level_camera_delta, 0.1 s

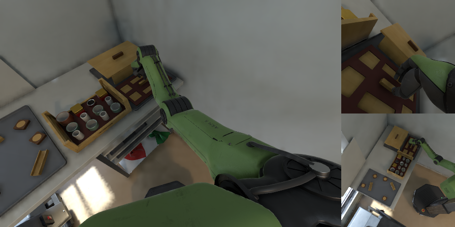R -156 541 594, 13 98 14, -74 0 68, 21, tips 15 29 124, 23 64 125, 6 65 125, -10 40 66. Base. Camera 601, 0 84 54, 100 0 0

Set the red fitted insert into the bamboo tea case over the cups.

R498500500501499501501t500500500i500500500m500499500r500500501 B500500500
